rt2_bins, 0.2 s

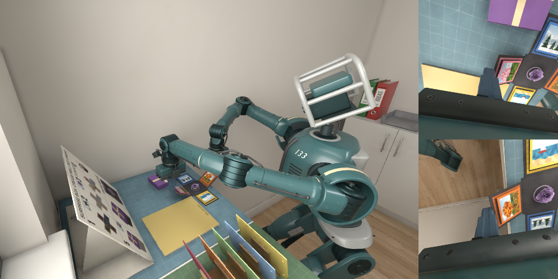R 416 -139 44, 1 -1 -100, 74 67 0, 0. L 589 22 54, 1 0 -100, -73 -68 0, 0. Base. Camera 402 742 624, 5 -90 -42, -100 -7 3

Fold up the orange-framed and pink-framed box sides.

0 124 124 116 128 128 128 255 132 131 116 128 128 128 255 128 128 128
